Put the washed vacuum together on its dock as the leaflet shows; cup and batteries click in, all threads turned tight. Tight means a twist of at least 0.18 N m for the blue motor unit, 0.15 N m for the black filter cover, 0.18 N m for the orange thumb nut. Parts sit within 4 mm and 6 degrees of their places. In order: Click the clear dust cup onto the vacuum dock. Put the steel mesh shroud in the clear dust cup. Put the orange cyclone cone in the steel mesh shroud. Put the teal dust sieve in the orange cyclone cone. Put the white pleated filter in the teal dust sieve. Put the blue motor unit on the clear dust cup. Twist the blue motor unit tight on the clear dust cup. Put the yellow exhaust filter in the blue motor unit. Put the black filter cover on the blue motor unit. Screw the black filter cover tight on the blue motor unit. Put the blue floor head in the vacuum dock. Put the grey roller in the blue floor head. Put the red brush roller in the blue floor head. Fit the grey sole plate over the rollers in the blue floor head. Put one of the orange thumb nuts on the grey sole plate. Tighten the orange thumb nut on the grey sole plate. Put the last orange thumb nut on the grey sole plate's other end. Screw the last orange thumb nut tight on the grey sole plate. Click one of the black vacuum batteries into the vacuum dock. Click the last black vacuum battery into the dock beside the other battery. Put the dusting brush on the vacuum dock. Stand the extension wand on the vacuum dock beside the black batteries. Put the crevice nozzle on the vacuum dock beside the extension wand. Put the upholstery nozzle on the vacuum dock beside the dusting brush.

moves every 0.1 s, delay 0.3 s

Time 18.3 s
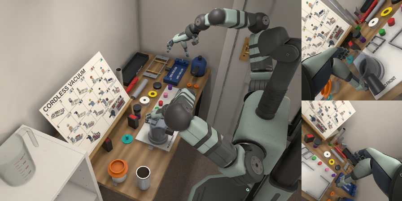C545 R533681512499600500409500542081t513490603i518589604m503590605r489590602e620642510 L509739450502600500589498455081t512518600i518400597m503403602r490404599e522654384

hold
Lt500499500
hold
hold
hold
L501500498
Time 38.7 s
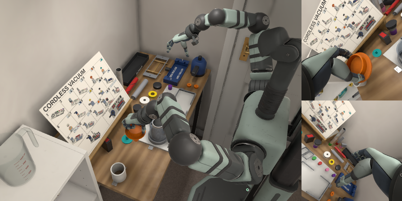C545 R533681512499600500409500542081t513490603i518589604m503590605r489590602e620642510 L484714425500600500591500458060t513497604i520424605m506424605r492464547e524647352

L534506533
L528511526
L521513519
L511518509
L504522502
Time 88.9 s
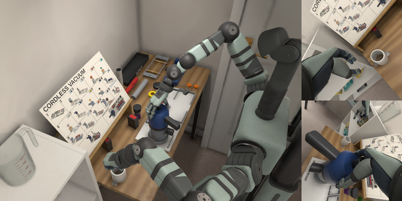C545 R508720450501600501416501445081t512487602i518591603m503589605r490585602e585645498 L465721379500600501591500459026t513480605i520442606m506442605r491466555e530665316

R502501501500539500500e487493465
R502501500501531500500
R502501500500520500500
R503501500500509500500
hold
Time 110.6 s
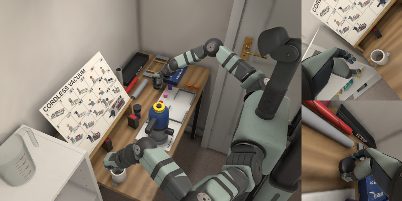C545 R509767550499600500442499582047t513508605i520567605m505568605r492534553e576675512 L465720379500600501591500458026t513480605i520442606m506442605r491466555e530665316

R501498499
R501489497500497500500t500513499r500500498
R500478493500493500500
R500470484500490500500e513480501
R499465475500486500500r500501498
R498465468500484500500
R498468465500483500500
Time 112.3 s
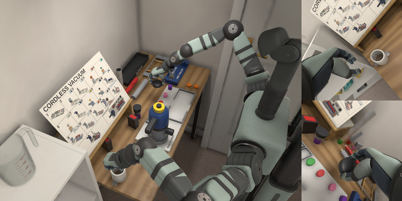C545 R508732515499600500403499526046t513508605i520566605m505567605r492536546e594649508 L465720379500600501591500458026t513480605i520442606m506442605r491466555e530665316

R502477472500482500500
R503477472500482500500
R503478471500483500500
R502477470500483500500
R503477470499482499500
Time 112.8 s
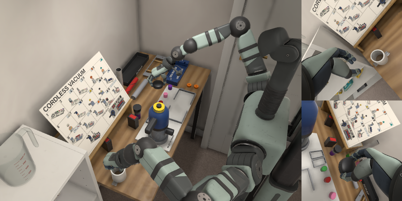C545 R508720499499600500400499492046t513508605i520566605m505567605r492536546e598643505 L465720379500600501591500458026t513480605i520442606m506442605r491466555e530665316

R503477469499482500500e498497495
R502478467500482500500e496497494
R502478465500482500500
R502479462500482500500
R501482459499483500500
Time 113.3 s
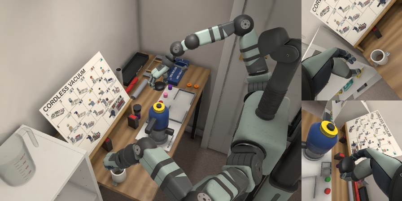C545 R509708482500600500409500459046t513508605i520566605m505567605r492536546e600640501 L465720379500600501591500459026t513480605i520442606m506442605r491466555e530665316

R500490456499484500500
R499498458500486500500
R498507469500489500500
R499512481499492500500
R500510492
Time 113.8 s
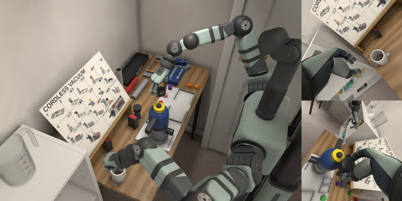C545 R509698463500600500425500434046t513508605i520566605m505567605r492536546e595637495 L465720379500600501591500459026t513480605i520442606m506442605r491466555e530665316

hold
hold
hold
R501499500500500502500
R501500500500500503500
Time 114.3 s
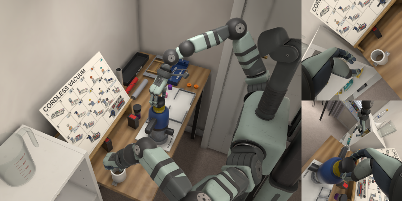C545 R508702450501600500436500423046t513508605i520566605m505567605r492536546e590638492 L465721379500600501591500459026t513480605i520442606m506442605r491466555e530665316

R502503500
R502506500
R502508500
R502509501
R501506501
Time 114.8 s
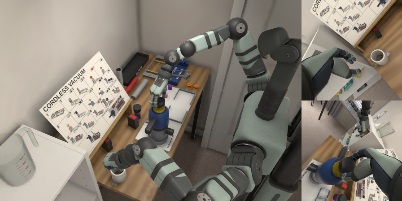C545 R508703450498600499436498423046t513508605i520566605m505567605r492536546e590638492 L465720379500600501591500459026t513480605i520442606m506442605r491466555e530665316

hold
hold
R502500501500508500500t500517498i500491499m499491499
R501500501500519500500t500519498m499490499
R501501501500530500500
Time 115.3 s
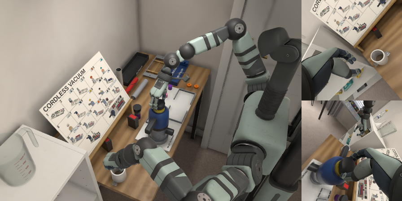C545 R508706450498600499436498423046t513508605i520566605m505567605r492536546e589639493 L465720379500600501591500459026t513480605i520442606m506442605r491466555e530665316

R501501501501537500500i499491499m500490498
R501501501501541500500
R501501502501542500500e500488470
R501501502501542500500
R502501502500542500500
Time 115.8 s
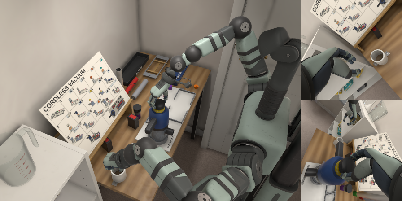C545 R508706450498600500411498455045t512508605i520566605m505567605r492536546e593635488 L465720379500600501591500459026t513480605i520442606m506442605r491466555e530665316

R502501502500542500500
R502501502501541500500
R502500502501533500500
R502500502500524500500t502519498e485507478
R502501502500514500500
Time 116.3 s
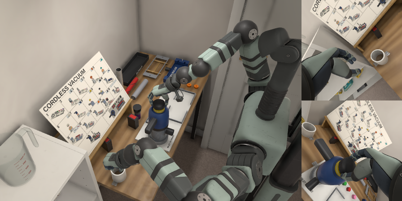C545 R508706450498600501403498523045t512508605i520566605m505567605r492536546e591629468 L465721379500600501591500459026t513480605i520442606m506442605r491466555e529665316

hold
R502500501
hold
Rt500514498i499493499m499493498
Rt500505500i500498500m500497500
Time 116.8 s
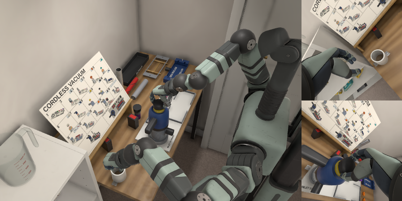C545 R508706451498600503423497564045t514508605i520566605m505566605r492536546e586631457 L465720379500600501591500459026t513480605i520442606m506442605r491466555e529665316

Rt500499500i500501500m500501500
hold
Ri500501500m500501500
Rt500499500i500501500m500501500
Rt500497500i500503500m500503500
Rt499493500i500508500m500508500r500499503
Ri500509500m500508500r500498505
Rt499497500m500506500r500498507
R501499500500498500500t499501500
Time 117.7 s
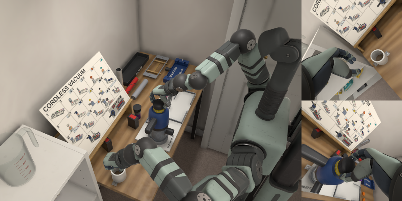C545 R508706451499600503423497564052t514504605i520569605m505570605r492536546e586631457 L465720379500600501591500458026t513480605i520442606m506442605r491466555e529665316

R501499499499490499500r500500504
R502499499498481498500
R502499501498469498500
R502499501499459499500r500500501
R502499501499455500500
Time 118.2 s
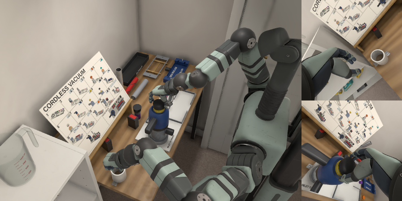C545 R508706450500600502417499556063t513501605i520577605m505577605r492534554e587631459 L465721379500600501591500459026t513480605i520442606m506442605r491466555e529665316

R502499500499454500500
R501500500499455500500
R501499500500455500500
R501499500500454500500
R501499500499454500500
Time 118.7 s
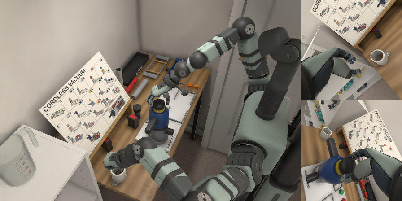C545 R508706450500600501402501481063t513501605i520577605m505577605r492534555e593632481 L465720379500600501591500458026t513480605i520442606m506442605r491466555e529665316

R501499501499454500500
R501500501500454500500
R502500500500455501500
R502500500499455500500
R502499500499455500500
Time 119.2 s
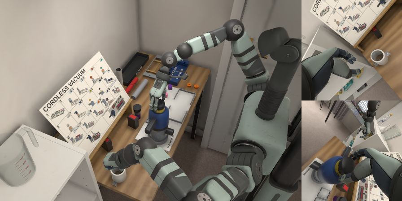C545 R508706450500600501451501413063t513501605i520577605m505577605r492534555e587640493 L465720379500600501591500459026t513480605i520442606m506442605r491466555e530665316

R502500500500455500500
R502500501500455500500
R502499501500456499500
R502499501500464499500
R502500500500475500500i499498500m500498500e484515482
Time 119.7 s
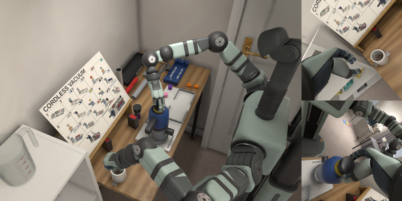C545 R508706450498600500526501403063t513501605i520577605m505577605r492534555e572651487 L465721379500600501591500459026t513480605i520442606m506442605r491466555e530665316

R503499501500487500500t500504500i499495500m500495500
R503499501500495500500
Ri500495500m500495500
Rt500504500i500495500m500495500
Rt500504500i500495500m500495500
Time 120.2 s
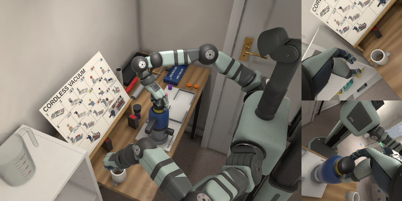C545 R508706450499600500574501433061t513502605i520575605m505575605r492534555e561660478 L465721379500600501591500459026t513480605i520442606m506442605r491466555e530665316

R502499500500503500500t500504500i500499500m500499500
R502499500500511500500t500504500i500501500
R501500501500521500500t500502500i500498500m500498499
R502499501500533500500t500509500i500494500m500494499r500500498
R502499501501542500500t501516498i499490499m500490498
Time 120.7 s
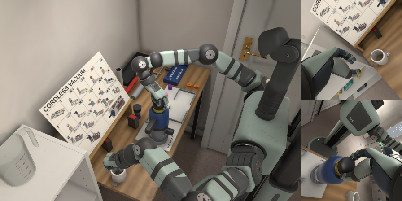C545 R508706450499600500573500431050t513507605i520570605m505570606r492534555e561660478 L465720379500600501591500458026t513480605i520442606m506442605r491466555e530665316

R502499501501546501500t501518498i499491499m499489498r500500497
R502499500500547501500t502519497i499490499m499488498
R502499500500547500500r500500498
R502499500500547500500m500489498r500500498e529484513
R502499500501547500500r500500498
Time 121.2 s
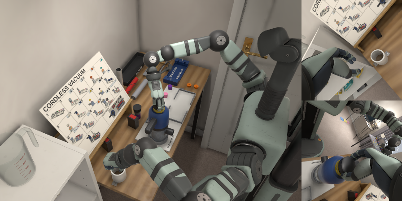C545 R508706450499600501510501401046t512510605i520568605m505569605r492534553e573650488 L465720379500600501591500458026t513480605i520442606m506442605r491466555e530665316

R502499500501547500500
R502499499501547500500r500500498
R502500500501547500500
R502500499501547500500
R502500499501547500500t503519497r500501498e500486468
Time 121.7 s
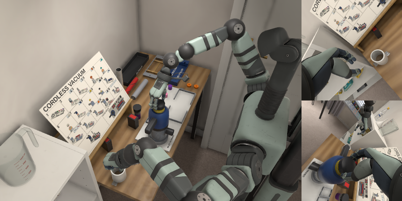C545 R508706451500600501429500430046t512510605i520567605m505568605r492534550e588640493 L465720379500600501591500458026t513480605i520442606m506442605r491466555e530665316

R502500499501547499500
R502500499501547499500
R501500499501548500500
R501499499501546500500t501519497r500501499
R501499499500538499500
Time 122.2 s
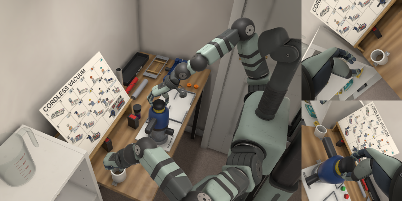C545 R508706451500600501400500502045t513510605i520567605m505568605r492534548e592631479 L465720379500600501591500458026t513480605i520442606m506442605r491466555e530665316

R501499499500527500500
R501499499500515500500
hold
hold
hold
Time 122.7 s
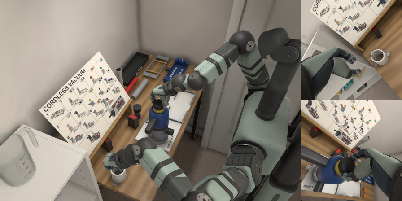C545 R508707451500600501427500568046t512509604i520567605m505568605r492536547e585632457 L465721379500600501591500459026t513480605i520442606m506442605r491466555e529665316

Rt502514499i499494500m500493499
Rt501505500i500498500m500497500
Rt500499500i500501500m500501500
hold
Ri500501500
Rt500499500m500501500
Rt501497500i500503500m500503500
Rt501493500i500507500m500507500r500499502
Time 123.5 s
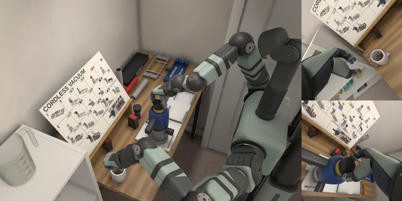C545 R508706450501600501430500572050t511507604i520569605m505570605r492536547e585632455 L465720379500600501591500458026t513480605i520442606m506442605r491466555e529665316

Ri500508500m500507500r500499504
R502500501t501497500r500499504
R502500501499499500500m501502500r500499505
R501500501499491500500r500499505
R501499501500480500500
R502499501500469500500
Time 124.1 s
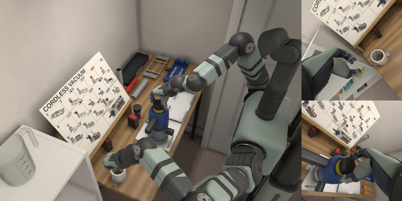C545 R508706450501600501430500572063t512501605i520577606m505577605r492535550e585632455 L465721379500600501591500459026t513480605i520442606m506442605r491466555e529665316

R502499501500460500500r500500501
R502499501499456500500
R501499500499455500500
R501500500499455500500e503512545
R501500500499455500500
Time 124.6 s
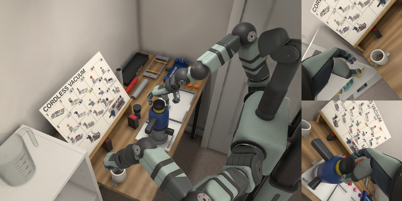C545 R508706450501600501404501526063t513501604i520577606m506578606r492533555e590630468 L465720379500600501591500458026t513480605i520442606m506442605r491466555e529665316

R501499500499455501500
R502499501500455501500
R502499501500455500500
R501499500500455500500
R501500500499455500500
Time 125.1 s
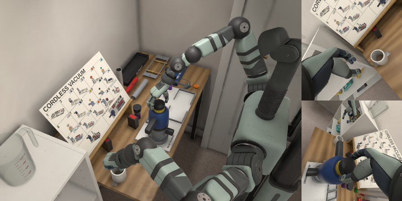C545 R508706450500600501412501452063t513501604i520577606m506578605r492534555e592636490 L465721379500600501591500458026t513480605i520442606m506442605r491466555e529665316

R501500500499455500500
R501499501500456500500
R502499501500456500500
R503500500499455500500
R502500500499457500500
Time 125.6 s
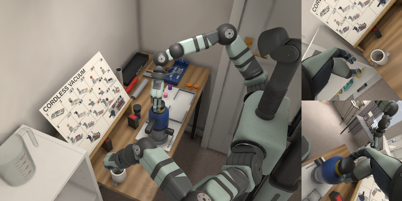C545 R508706450499600500478500402063t513501604i520577606m506578606r492534555e581645492 L465721379500600501591500459026t513480605i520442606m506442605r491466555e530665316

R502500500500465500500
R502499501500475500500t500502500i500499500m500499500
R503499501500486500500t500505500i500496500m500495500
Rt500505500
Rt500505500i500496500m500495500
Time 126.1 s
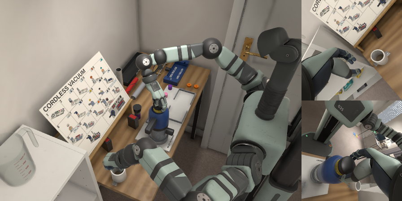C545 R508707450499600500558500418063t513501604i520577606m506578606r492534555e565656483 L465721379500600501591500459026t513480605i520442606m506442605r491466555e530665316

Rt500505500i500496500m500495500
Rt500505500i500496500m500495500
R501499500500502500500t500504500i500496500m500495500
R501499500500510500500t500499500i500496500m500500499
R502499500500521500500t499500500i500501500m500499500
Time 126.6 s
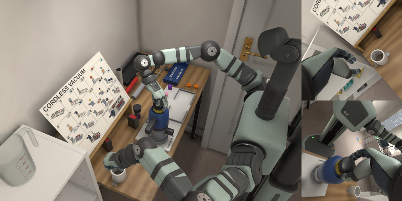C545 R508706450499600499564500423052t513507604i520572606m506572606r492534555e563658481 L465720379500600501591500458026t513480605i520442606m506442605r491466555e530665316

R502499501501533500500t500508500i500498500m500497500
R502500501501542500500t501516499i499495500m500493499r500500498
R503499500500545500500t502520497i499491499m499491498
R503499500500546500500i499491499r500500497e530482519
R502499499500546500500t503520497i499490499m500491498
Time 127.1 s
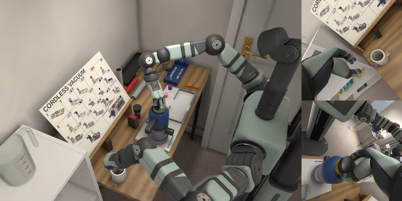C545 R508707450499600501530501405048t512509605i520570606m506569606r492534555e569653485 L465721379500600501591500458026t513480605i520442606m506442605r491466555e530665316

R502499499501546501500r500500498
R502499499501546501500r500500498
R502499499501546500500r500500498
R502500499500546500500
R502500499500546500500r500500498
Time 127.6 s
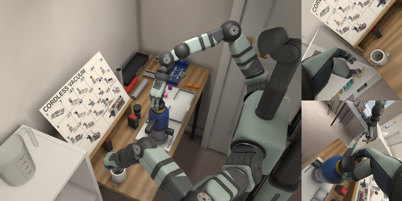C545 R508707451500600501454501411045t511510604i520568605m505567605r492534552e585642494 L465720379500600501591500458026t513480605i520442606m506442605r491466555e530665316

R502500499501546500500
R501500499501547500500
R501500499501547500500r500501499e490491457
R501500499501547500500
R500500499500547500500
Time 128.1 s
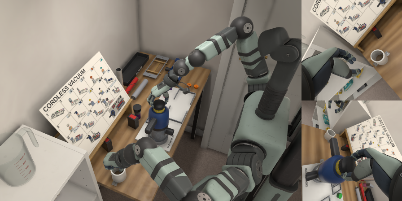C545 R508707451500600501401500487045t511510604i520568605m505567605r492534549e592633485 L465720379500600501591500458026t513480605i520442606m506442605r491466555e530665316

R500499499500545500500
R500499499500537500500r500501499e480511462
R500500499500527500500e480513478
R500500499500515500500
hold
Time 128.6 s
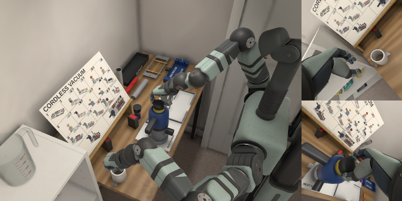C545 R508707451501600501425500566045t511510605i520568605m505567605r492535548e586631460 L465720379500600501591500459026t513480605i520442606m506442605r491466555e529665316

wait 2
Rt502510499i500495499m500496499
Rt499500500i500499500m500499500
Rt500499500i500501500m500501500
R501499499
Rt501500500i500502500m500502500
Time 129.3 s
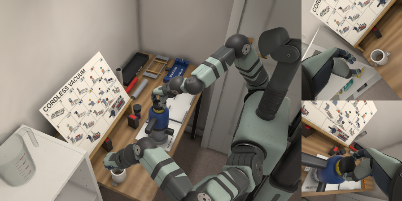C545 R508707451501600501439500579045t511510604i520568605m505567605r492535547e581634454 L465720379500600501591500458026t513480605i520442606m506442605r491466555e529665316

Ri500502500
Rt501496500i500505500m500506500
Rt502492500i500507500m500510500r500499504
Rt502494500m500508500r500498505
Rm500504500r500499506
Rt501500500r500500505
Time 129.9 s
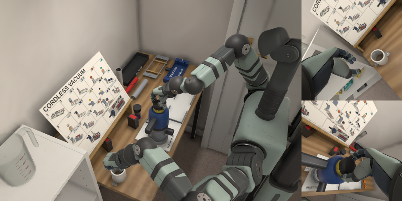C545 R508707450501600501438500579054t511505604i520572605m505572605r492535547e581634454 L465721379500600501591500459026t513480605i520442606m506442605r491466555e529665316

Rm500499500r500500503
R501500501500495500500r500500502
R501500501499486500500
R502499501499475500500
R502499501500465500500
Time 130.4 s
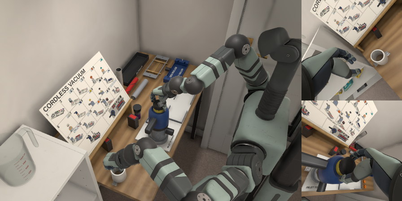C545 R508707450501600501438500578063t513501604i520577605m505577605r492534555e581634454 L465721379500600501591500459026t513480605i520442606m506442605r491466555e529665316

R502499501500459500500
R501499500499456500500
R501500500499456500500e509509548
R501500500499457500500
R501500500499456500500
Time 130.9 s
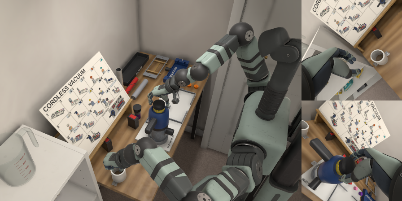C545 R508707450501600501405501530063t513501604i520577605m505577605r492534555e588631470 L465720379500600501591500458026t513480605i520442606m506442605r491466555e529665316

R502499500500456500500
R502499501500456500500
R501499500499456500500
R501499501499456500500
R501499501500456500500
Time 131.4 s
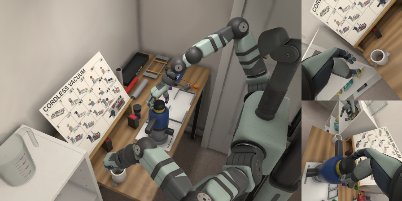C545 R508707450500600501410501457063t513501604i520577605m505577605r492534555e591637491 L465720379500600501591500458026t513480605i520442606m506442605r491466555e530665316

R502500500500456500500
R502500500499457500500
R502500500499457500500
R502499500500456500500
R502499501500461500500
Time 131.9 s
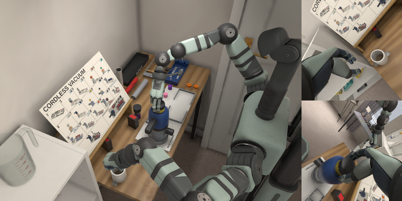C545 R508707450500600501479501402063t513501604i520577605m505577605r492534555e582645493 L465721379500600501591500459026t513480605i520442606m506442605r491466555e530665316

R502500501500471500500
R502500501500482500500t500504500i500497500m500497500
R502499501500492500500t500505500i500496500m500495500
Rt500505500i500495500m500495500
R502500500500499500500t500505500i500495500m500495500
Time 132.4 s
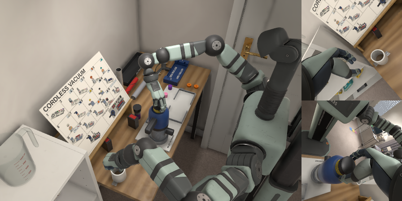C545 R508707450499600500543501410063t513501604i520577605m505577605r492534555e568653484 L465721379500600501591500459026t513480605i520442606m506442605r491466555e530665316

R502500500t500505500i500495500m500495500
R502499500500501500500t500505500i500495500m500495500
R502499500500507500500t500499500i500500499m500495500
R502499500500515500500t500499500i500501500m500498500
R502499501500526500500t500508500i499497500m500498500
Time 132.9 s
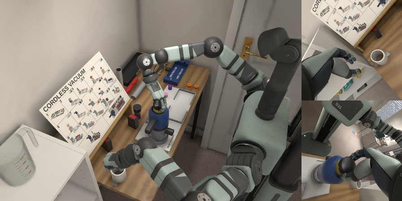C545 R508707450499600500550501413050t513507604i520570605m505569605r492534555e567654483 L465720379500600501591500458026t513480605i520442606m506442605r491466555e530665316

R502500501500537500500t501516499i499493500m500495499r500500497
R502500501500543500500t502521497i499490499m500492498
R502499500500545501500e527487520
R502499499501545501500t502520497i499489499m500490498r500500498
R502499500501545500500r500500498
